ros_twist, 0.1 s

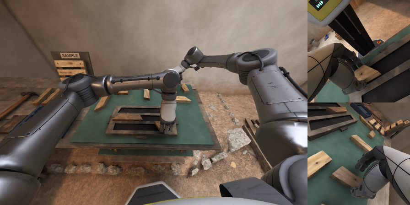R 733 -259 66, 0 0 -100, 4 100 0, 51, tips 13 17 134, 26 84 136, 7 85 136, -11 43 71. L 413 -109 68, 12 -3 -99, 98 -18 12, 34, tips 15 -26 134, 26 -76 135, 7 -76 135, -11 -47 60. Base. Head -9 45. Camera 137 -15 522, 69 -11 -71, -16 -99 0

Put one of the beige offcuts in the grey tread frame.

right_twist: {linear: {x: 0.000, y: 0.000, z: 0.000}, angular: {x: 0.00, y: 0.00, z: 0.00}}
right_gripper: {position: 0.051}
right_thumb: {thumb_x: 0.000, thumb_y: 0.000, thumb_z: 0.000}
right_index: {index_x: 0.000, index_y: 0.000, index_z: 0.000}
right_middle: {middle_x: 0.000, middle_y: 0.000, middle_z: 0.000}
right_ring: {ring_x: 0.000, ring_y: 0.000, ring_z: 0.000}
left_twist: {linear: {x: 0.009, y: -0.003, z: -0.020}, angular: {x: -0.07, y: 0.02, z: 0.09}}
left_gripper: {position: 0.019}
left_thumb: {thumb_x: 0.000, thumb_y: 0.000, thumb_z: 0.000}
left_index: {index_x: 0.000, index_y: 0.000, index_z: 0.000}
left_middle: {middle_x: 0.000, middle_y: 0.000, middle_z: 0.000}
left_ring: {ring_x: 0.000, ring_y: 0.000, ring_z: 0.000}
cmd_vel: {linear: {x: 0.000, y: 0.000}, angular: {z: 0.00}}
head: {pan: 0.00, tilt: 0.00}
